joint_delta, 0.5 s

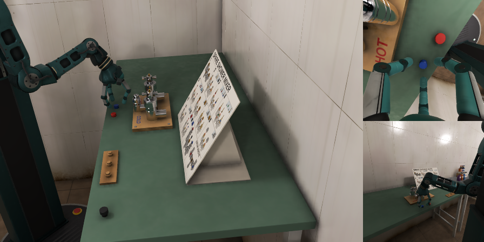R joints -85 2 102 -29 -77 -134, 161 354 882, 0 0 -100, -78 -62 0, 54, tips 0 -35 153, 30 18 153, -30 17 153. Torso joints 785. Base. Camera 1234 -488 1544, -56 66 -50, 78 63 -5

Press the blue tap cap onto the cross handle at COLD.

R500497470496530518500i499500500m500500500 B500500500
